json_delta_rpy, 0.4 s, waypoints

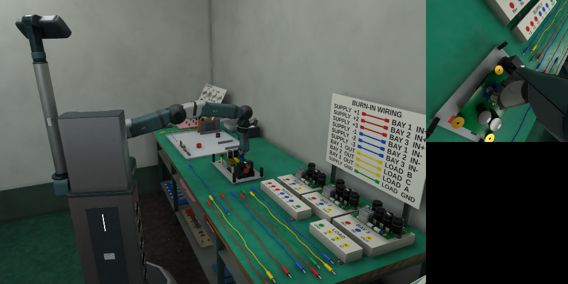R 253 -635 897, 55 27 -79, -79 -12 -60, 0, tips 36 53 115, 20 39 115, 6 35 74. Base. Camera -1343 -415 1527, 94 -5 -33, -6 -100 -3

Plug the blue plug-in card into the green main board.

{"arm": {"position": {"x": 1.3, "y": 3.1, "z": -2.0}, "rotation": {"roll": 0.6, "pitch": 0.0, "yaw": 0.3}, "thumb": {"thumb_x": -9.4, "thumb_y": -1.3, "thumb_z": 1.9}, "index": {"index_x": -0.1, "index_y": 2.7, "index_z": 1.4}, "middle": {"middle_x": -0.1, "middle_y": 0.4, "middle_z": -0.3}}}
